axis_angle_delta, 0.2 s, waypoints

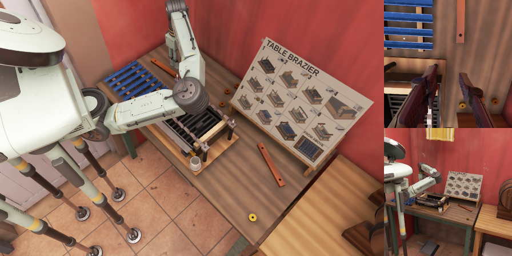R 636 187 189, 0 0 -100, 95 32 0, 38. Base. Camera 281 -621 1022, 25 48 -84, 89 -46 0

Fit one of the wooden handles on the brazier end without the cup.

position: -0.3 5.0 -3.0; rotation: 0.67 -0.39 0.63 0.5
base: 0.0 0.0 0.0
